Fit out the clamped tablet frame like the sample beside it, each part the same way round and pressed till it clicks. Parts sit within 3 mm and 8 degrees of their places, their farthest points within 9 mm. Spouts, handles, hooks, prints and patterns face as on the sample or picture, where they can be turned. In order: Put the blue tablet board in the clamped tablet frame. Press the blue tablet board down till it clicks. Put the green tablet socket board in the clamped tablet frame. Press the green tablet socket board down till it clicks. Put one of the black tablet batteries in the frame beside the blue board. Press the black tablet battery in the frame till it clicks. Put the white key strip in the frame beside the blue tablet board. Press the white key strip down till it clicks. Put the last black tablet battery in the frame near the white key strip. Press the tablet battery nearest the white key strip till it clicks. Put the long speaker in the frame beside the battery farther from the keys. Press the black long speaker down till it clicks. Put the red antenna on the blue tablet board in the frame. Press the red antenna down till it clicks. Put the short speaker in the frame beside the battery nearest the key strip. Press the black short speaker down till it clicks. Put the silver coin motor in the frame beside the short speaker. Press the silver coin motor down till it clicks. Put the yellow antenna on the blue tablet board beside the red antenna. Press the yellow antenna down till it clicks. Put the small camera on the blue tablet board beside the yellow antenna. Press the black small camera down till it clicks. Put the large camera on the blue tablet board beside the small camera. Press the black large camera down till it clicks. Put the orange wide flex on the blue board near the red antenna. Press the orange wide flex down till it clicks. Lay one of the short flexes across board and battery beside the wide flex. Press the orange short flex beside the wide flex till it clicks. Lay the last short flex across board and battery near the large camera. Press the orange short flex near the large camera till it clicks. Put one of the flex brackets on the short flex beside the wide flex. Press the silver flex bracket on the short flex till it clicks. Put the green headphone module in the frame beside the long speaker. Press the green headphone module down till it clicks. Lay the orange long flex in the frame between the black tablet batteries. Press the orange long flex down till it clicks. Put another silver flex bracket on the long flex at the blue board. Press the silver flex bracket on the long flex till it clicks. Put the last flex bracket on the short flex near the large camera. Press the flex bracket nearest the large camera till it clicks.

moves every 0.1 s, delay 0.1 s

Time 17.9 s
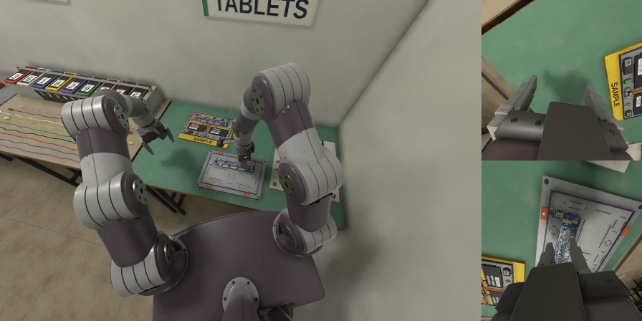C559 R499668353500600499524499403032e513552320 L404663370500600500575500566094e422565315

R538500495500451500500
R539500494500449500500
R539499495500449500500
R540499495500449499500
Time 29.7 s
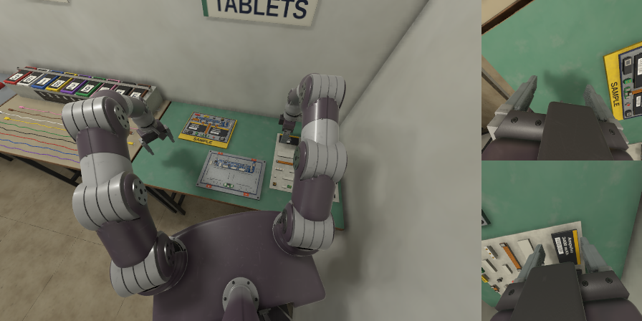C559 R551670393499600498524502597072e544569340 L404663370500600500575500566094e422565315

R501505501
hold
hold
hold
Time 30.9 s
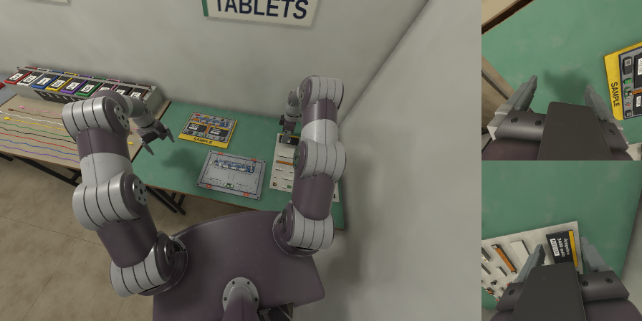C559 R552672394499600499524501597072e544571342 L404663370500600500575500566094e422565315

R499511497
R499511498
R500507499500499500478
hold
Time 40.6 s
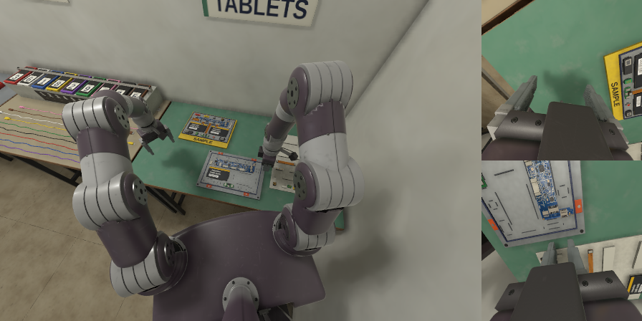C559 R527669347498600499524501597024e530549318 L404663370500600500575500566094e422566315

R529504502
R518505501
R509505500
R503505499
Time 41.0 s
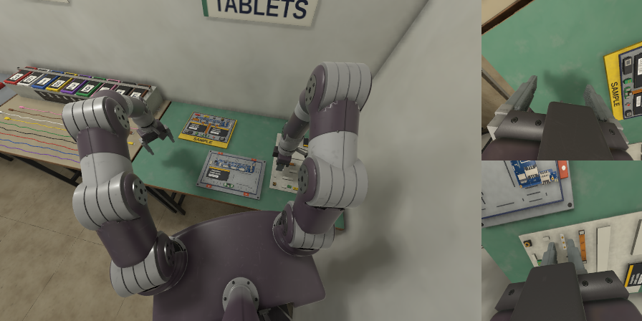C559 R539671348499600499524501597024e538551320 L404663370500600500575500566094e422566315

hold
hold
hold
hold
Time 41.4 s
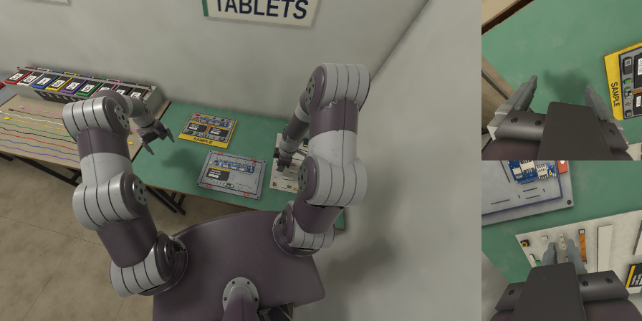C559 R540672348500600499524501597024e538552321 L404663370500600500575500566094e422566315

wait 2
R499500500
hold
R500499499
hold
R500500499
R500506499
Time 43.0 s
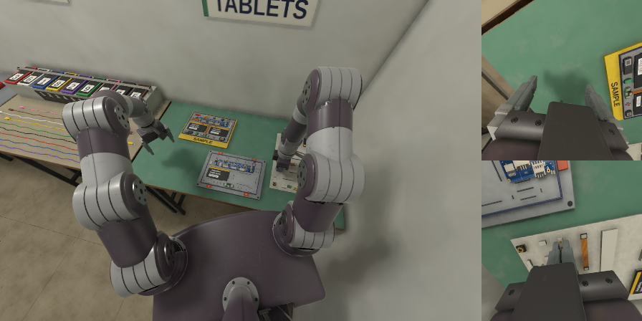C559 R540677349500600499524501597007e538555324 L404663370500600500575500566094e422566315

hold
R500495499500500500497
R500490499
R497486499500505500500
R493485499500513500500
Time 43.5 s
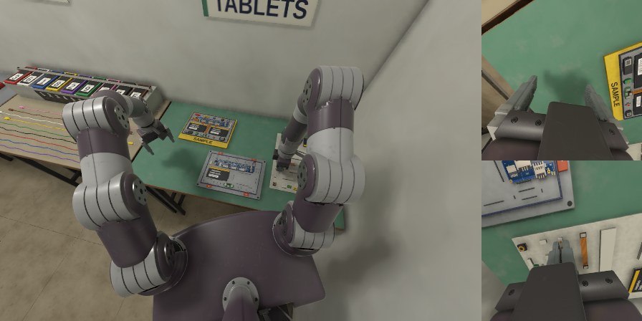C559 R540675348500600499524501597007e538554323 L404663370500600500575500566094e422566315

R486487498500525500500
R479489498500537500500
R475493497500545500500
R472496497500549500500
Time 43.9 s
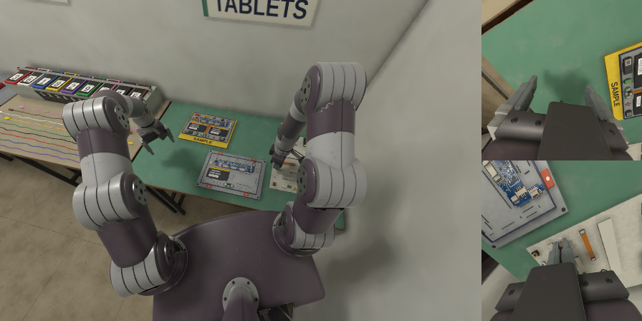C559 R535670348500600499556501583007e534550319 L404663370500600500575500566094e422566315

R471498496500551501500
R472500496500550501500
R474503496500547501500
R476505497500542500500
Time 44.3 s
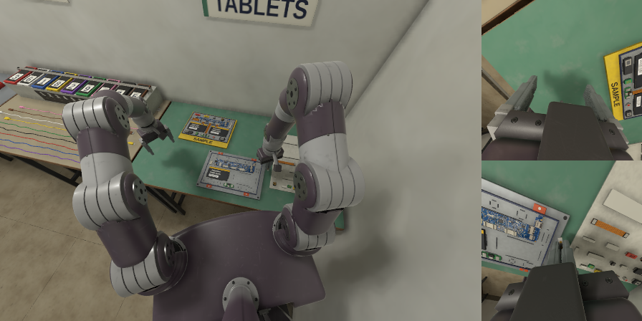C559 R523669347500600499597500525007e528549318 L404663370500600500575500566094e422566315

R482506498500531500500
R489507499500520501500
R496507499500510501500
R499506498
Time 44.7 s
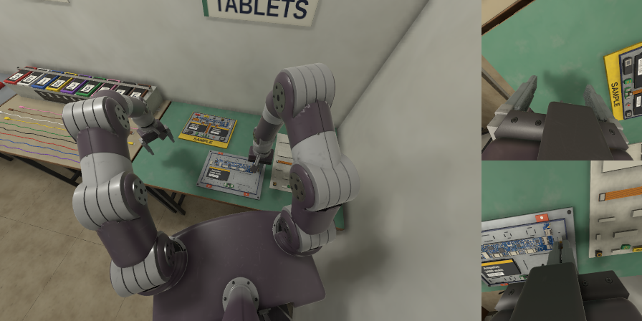C559 R515671346500600499598499478007e523551319 L404663370500600500575500566094e423566315

hold
R500501499
hold
hold
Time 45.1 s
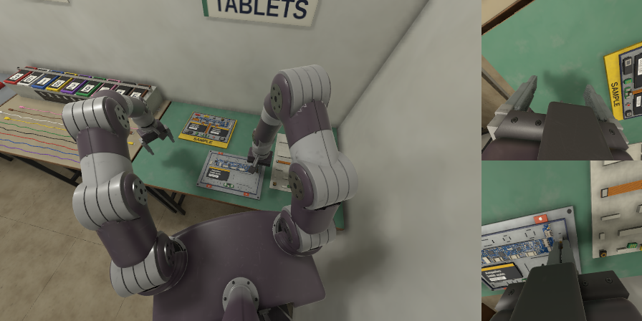C559 R515673346500600499597500475007e522553320 L404663370500600500575500566094e422566315

R501503500501500500500
R501506500
R501506500
R500503500501499501505
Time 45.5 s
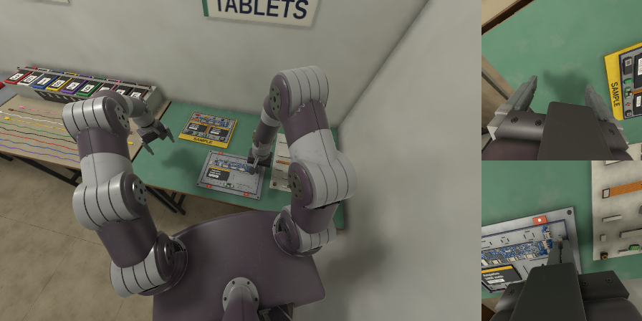C559 R515675346500600499597500475007e522554321 L404663370500600500575500566094e422566315

R500501500
R501499499500500500500
R501497499
R500495499
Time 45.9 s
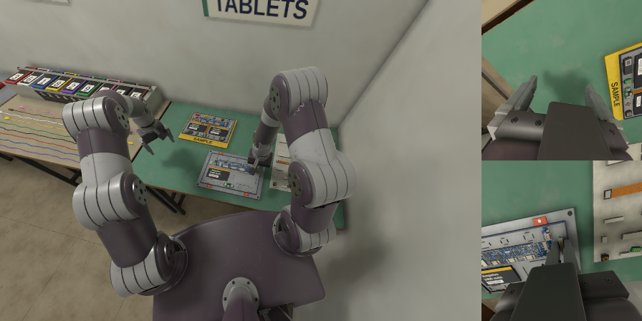C559 R515676347500600500597500476012e522554322 L404663370500600500575500566094e422566315

R500495499
R500496500
hold
hold
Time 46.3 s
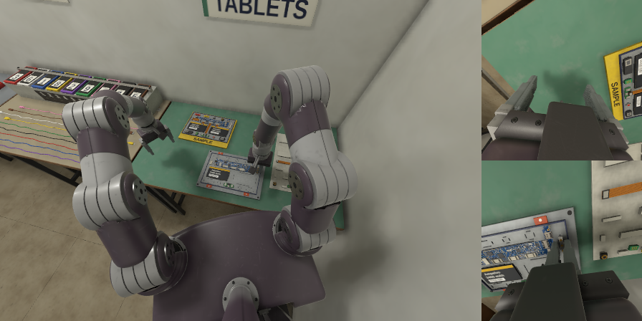C559 R515674347500600500597500476012e522553321 L404663370500600500575500566094e422566315

R500500499500500500488
hold
hold
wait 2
R501503499
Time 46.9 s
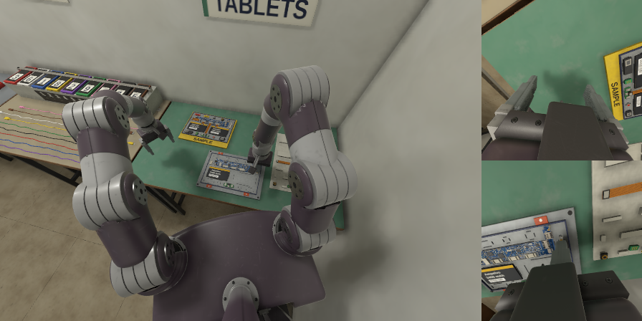C559 R515674347500600499597500476000e522553321 L404663370500600500575500566094e422566315

R501507498
R501509498
R501510498
R502511497
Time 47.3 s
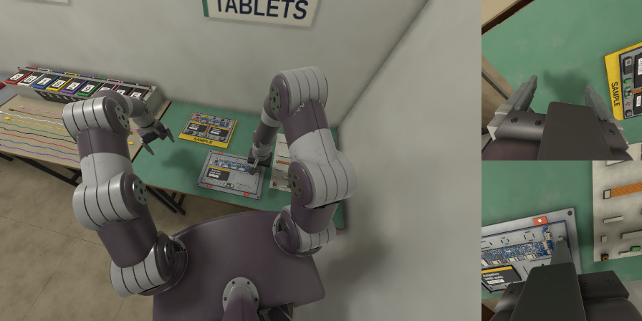C558 R515676347500600500597500476000e522554323 L404663370500600500575500566094e422566316

hold
hold
hold
R501507498
R501503499
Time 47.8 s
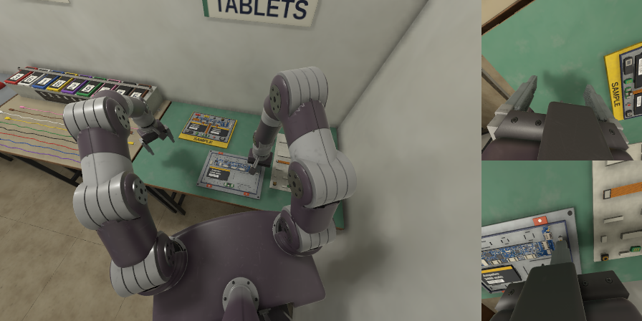C558 R515675347499600500597501476000e522554323 L404663370500600500575500566094e422566316

R501498499
R501492499500500500540
R505487501500502500540
R510486504500506500540
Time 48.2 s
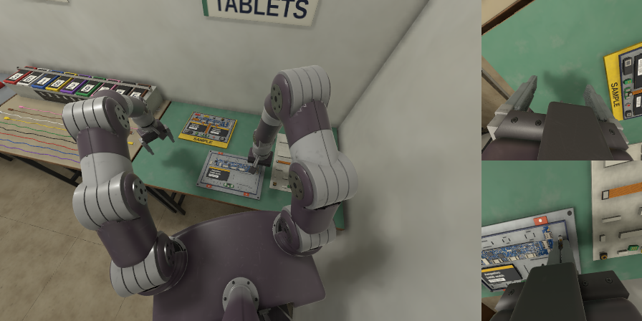C559 R515673347500600500597500476022e522553321 L404663370500600500575500566094e422566315

R518488509500512500535
R527491515500517500500
R538494521500523500500
R546497525500528500500
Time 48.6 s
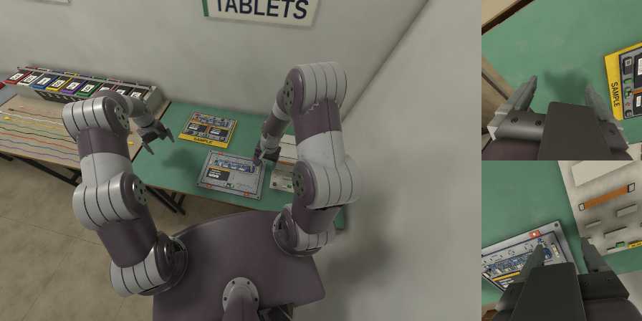C559 R524669352499600499590501457072e528551320 L404663370500600500575500566094e422566315

R552499527500532499500
R554500528500533499500
R554500529500534499500
R555500530500534499500
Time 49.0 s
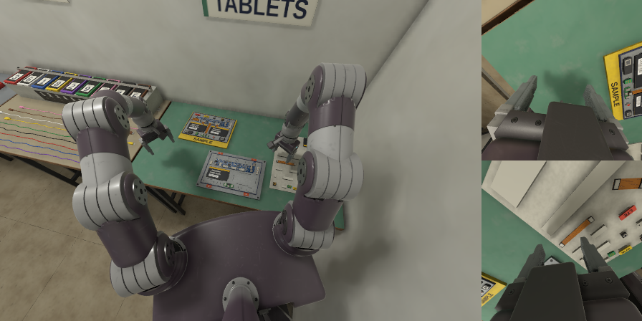C559 R545669363498600499562500421072e540554325 L404663370500600500575500566094e422566315

R555500530501534499500
R554500529501534499500
R553500528500533499500
R549500526500531499500
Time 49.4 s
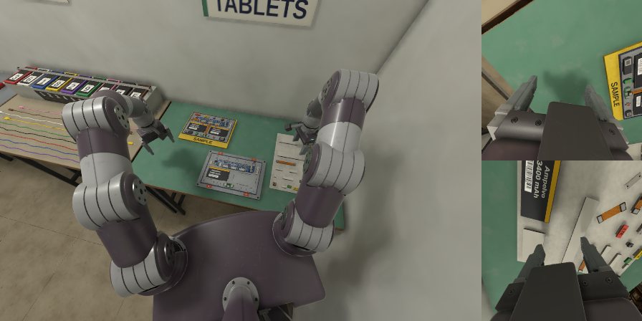C559 R568669376498600499517500401072e552560330 L404663370500600500575500566094e422565315

R542501522501526499500
R533503517501521499500
R522504512500514499500
R513504507500509499500
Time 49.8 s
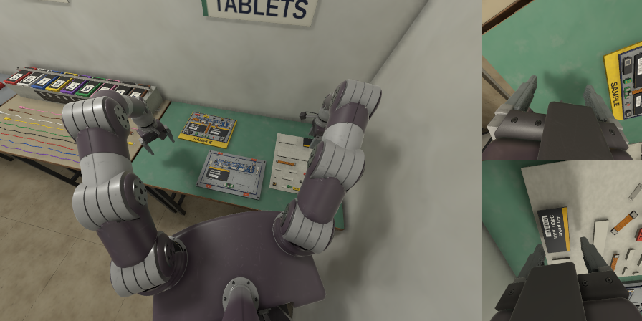C559 R584670385498600499481499402072e562569335 L404663370500600500575500566094e422565315

R505504503
R501504500501501499500
R500502499
hold
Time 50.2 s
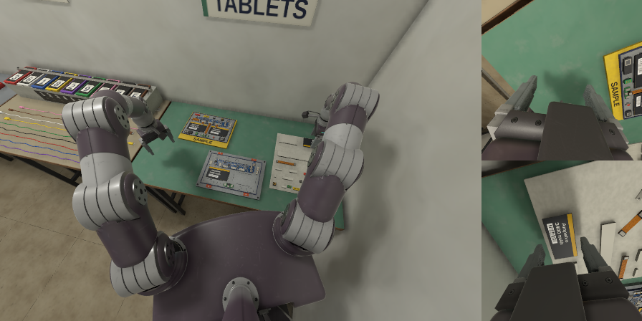C559 R587672386499600499476499403072e564573337 L404663370500600500575500566094e422565315

hold
R499506499
R499512498
R499512498
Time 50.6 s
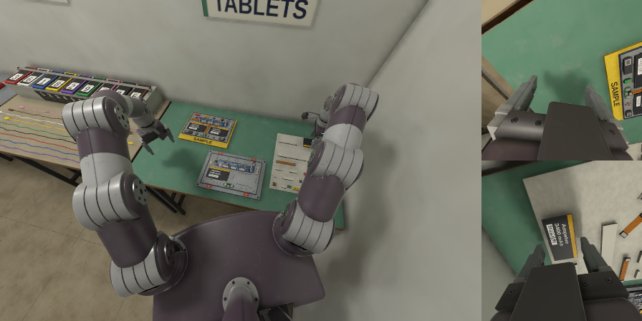C559 R587674386499600499476499403072e564574337 L404663370500600500575500566094e422565315

R500506499501500499478
R500502499
R499499499500500500500
R499499499
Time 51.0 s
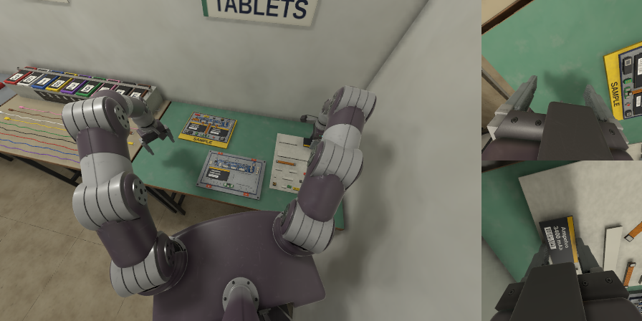C559 R587676386500600500476500403055e564576338 L404663370500600500575500566094e422566315

hold
R500495499500500500492
R499490499
R497486498501497500500
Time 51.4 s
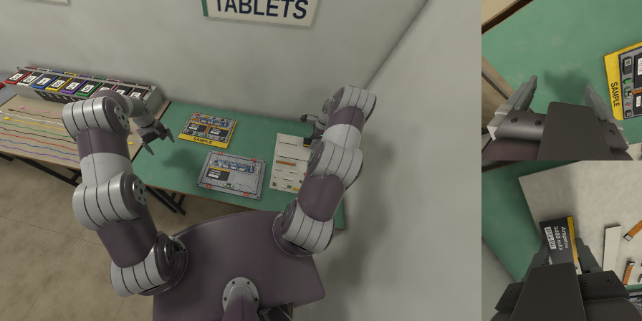C559 R586675386499600499476499403055e564576337 L404663370500600500575500566094e422566315

R493485495500493500500
R487486491500487500500
R482488489500481500500
R475492485500474500500
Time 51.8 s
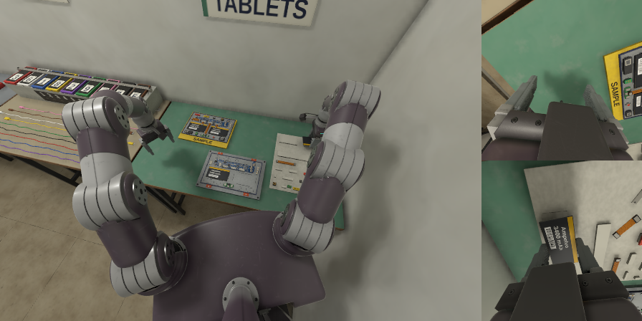C559 R583670384499600500490500400055e562570335 L404663370500600500575500566094e422565315

R468495480499467500500
R461497476499460500500
R456498473499455500500
R453499471499452500500
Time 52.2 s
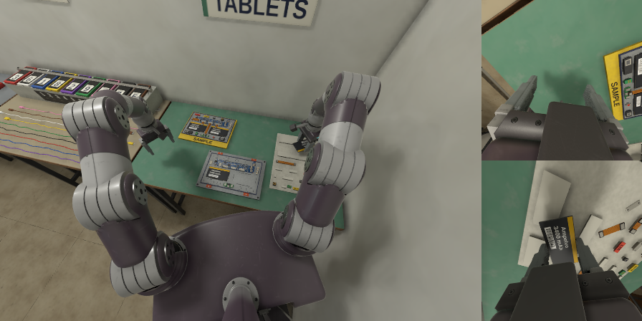C559 R569669376500600500540500409055e555562331 L404663370500600500575500566094e422566315

R451499470500450501500
R451499470499449501500
R451498470499449500500
R452498471499449500500
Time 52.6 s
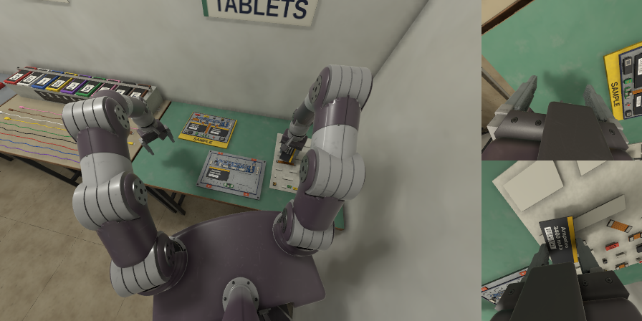C559 R549669364500600500591500459055e544555326 L404663370500600500575500566094e422566315

R451499470499449501500
R451500470499449501500e473491491 Le500502501
R451499470500449501500
R452499471500450501500
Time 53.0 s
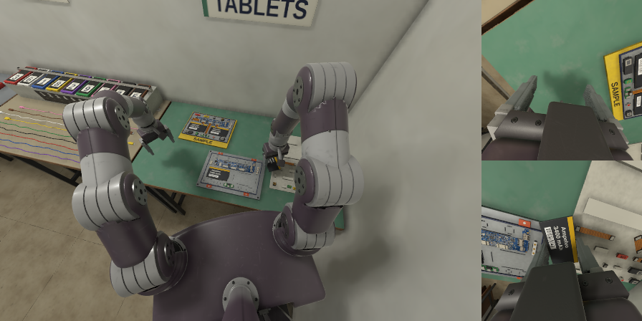C559 R528669352501600500595499532055e532551321 L404663370500600500575500566094e422566315

R454499472499452501500
R459499475499457501500
R464501478499463501500
R472503482499470501500
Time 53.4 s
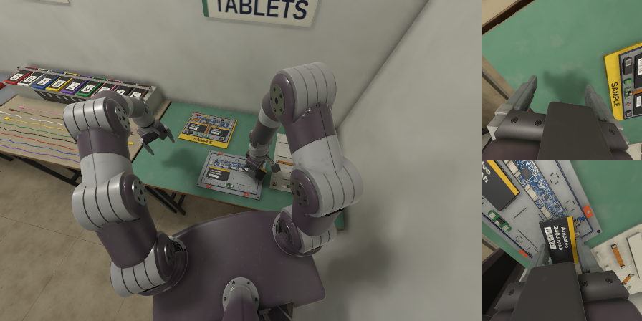C559 R510669341501600500554500584055e521549315 L404664370500600500575500566094e422566315

R478504486500476501500
R485506490500484501500
R490508494500491500500
R495507497500496500500
